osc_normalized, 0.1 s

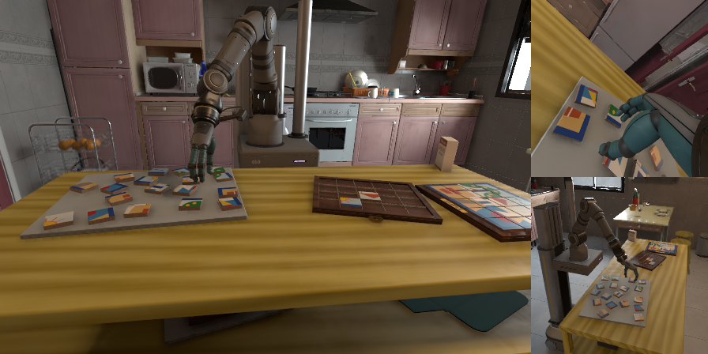R 501 -192 884, 2 -1 -100, 96 -28 3, 50, tips 13 8 105, 18 71 105, 3 71 105. Base. Camera 1129 -132 1095, -94 12 -33, 12 99 2

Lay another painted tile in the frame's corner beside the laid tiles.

[-0.092, -0.126, 0.000, 0.002, 0.005, 0.001, -0.26, 0.000, 0.000, 0.000, 0.000, 0.000, 0.000, 0.000, 0.000, 0.000, 0.000, 0.000, 0.000]
